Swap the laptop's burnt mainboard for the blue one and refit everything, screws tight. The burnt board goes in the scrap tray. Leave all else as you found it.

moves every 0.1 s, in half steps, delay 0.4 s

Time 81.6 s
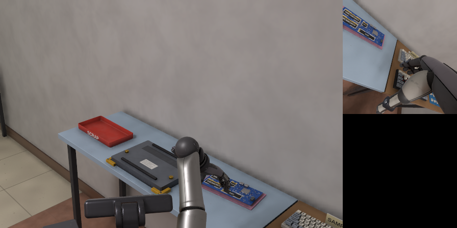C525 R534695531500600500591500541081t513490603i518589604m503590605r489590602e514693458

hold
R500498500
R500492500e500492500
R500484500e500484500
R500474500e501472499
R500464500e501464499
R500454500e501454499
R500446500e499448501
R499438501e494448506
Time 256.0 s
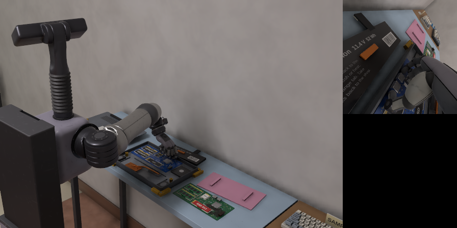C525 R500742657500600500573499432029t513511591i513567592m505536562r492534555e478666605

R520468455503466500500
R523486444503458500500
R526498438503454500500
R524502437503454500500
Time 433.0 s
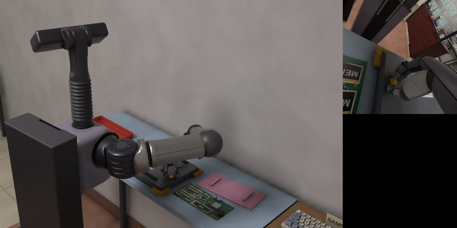C525 R503735610500600500410500457022t514522604i521555605m505556605r491535548e529664557

R496498499499348499500
R496498499500350500500e483474520
R496498499500350500500
R497498500500350500500
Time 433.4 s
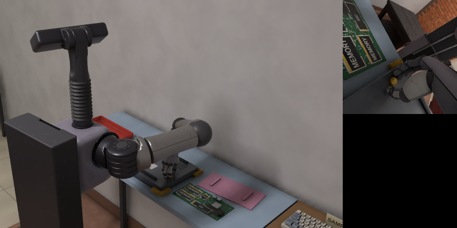C525 R503735610500600501475500403026t513520604i520558605m505559605r492533554e522662569

R497498500500348500500
R497498500500348500500
R499498499500348500500
R497498497500350500500e529460435
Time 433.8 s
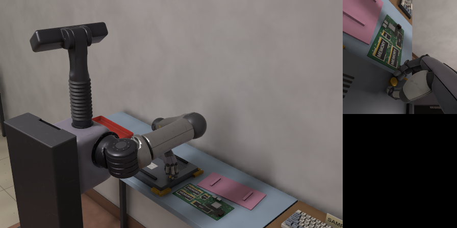C525 R503735609500600500558500418026t513520604i520558605m505558605r492534555e520657571

R497498497500350500500
R497500497500350500500
R497500500501348499500
R497502500501348499500
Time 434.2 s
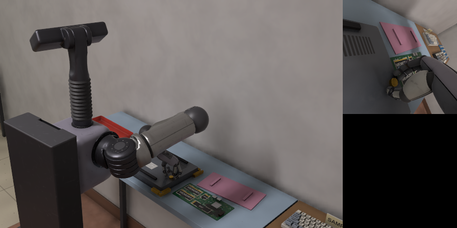C525 R503735610499600500600501492025t513520604i520558605m505558605r492534555e523649564

R497500500501356499500e520476404
R499500499501396499500
hold
R497500500500478500500
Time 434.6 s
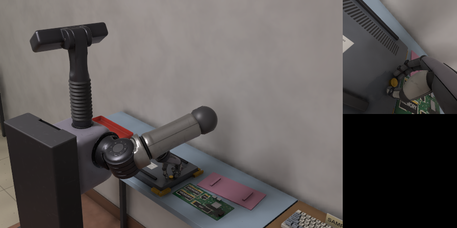C525 R503735609499600500571501570025t513520604i520558605m505558605r492534555e528644548

hold
hold
hold
R500498500500504500500t500504500i500496500m500495500
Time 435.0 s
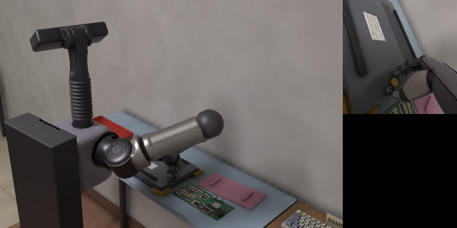C525 R503735609500600500523500597025t513520604i520558605m505558605r492534555e530641540

R499498501500508500500
R499498501500510500500t500504500i500496500m500495500
R497500500500510500500t500504500i500496500m500495500
R499500501500508500500i500496500m500495500
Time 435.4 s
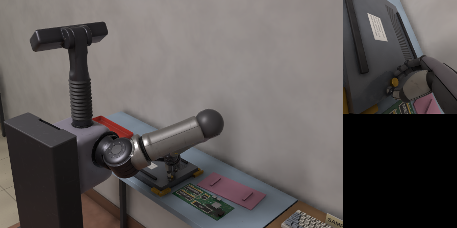C525 R503735609500600500522500598024t513521604i520557605m505558605r492534555e530641540

R497500500500514500500t499504500i500496500m500495500
R497500500500540500500t499504500i500495500m501500500
R497500500500570500500t500504499i500499500m500498499
R497500500500592500500t502511496i499496498m500494497r500500498e494524557
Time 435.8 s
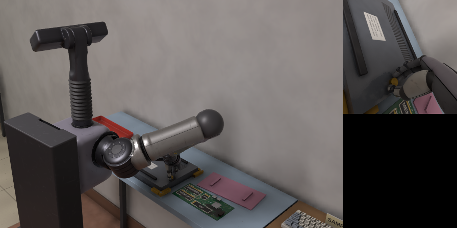C525 R503735609500600500527500596014t513526604i520552605m505552606r492534555e530642540

R497500500500600500500t503517493i498492496m499489495
R497500500500604500500t503515494i499493497m499490495r500500497
R497498500499604499500t502512496i499494498m500492496
R497498500499604499500i499495499m500493497r500500498
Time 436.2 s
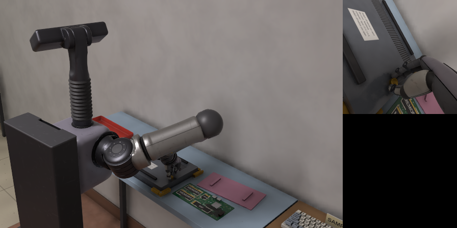C525 R503735609499600500555500583012t512527604i520550605m505551606r492534555e529644546

R497498500499604499500t502513496i499494498m500492497r500500498e476530566
R496498501500604500500t502515494i499493497m499491496r500500498
R496498501500604500500t502517494i499492497m499490496r500500498
R497498500500604500500r500501498
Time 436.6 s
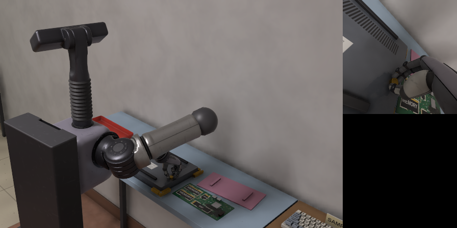C525 R503735609499600500593501538010t513528604i520550605m505551605r492534552e526647558

R497498500499602499500i498492497m500490495r500501498
R497498500499590499500
R497498500500576500500
R497498500500566500500r500501499
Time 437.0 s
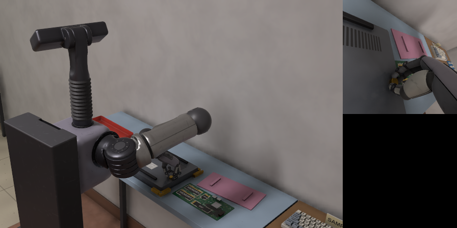C525 R503735609499600500598501478009t513528604i520550605m504551605r492534549e522653567

R497498500500562500500t502514495i498493497m500491496
R497498500500560500500t502512496i499494498e490502513
R497498500501560499500t501510497m500493497r500501499
R499498501501560499500t501511496m500492497
